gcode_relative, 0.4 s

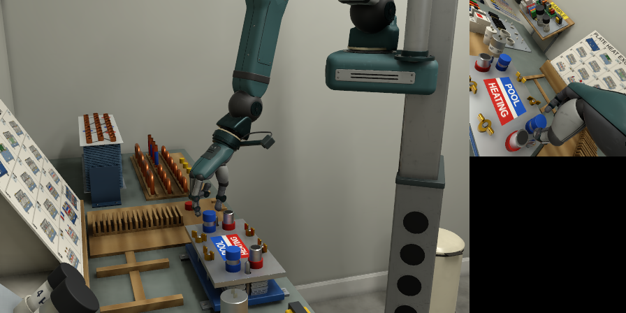R 323 496 111, 1 2 -100, 49 87 2, 23, tips 15 20 124, 15 73 126, 6 43 73. Base. Camera -93 1444 526, 34 -90 -28, -94 -35 0

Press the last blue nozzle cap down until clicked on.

G91 G1 X10.1 Y18.7 Z-6.9 A2.0 B-1.1 C-0.1 S22.8
M100 (middle) 0.1 0.8 1.2
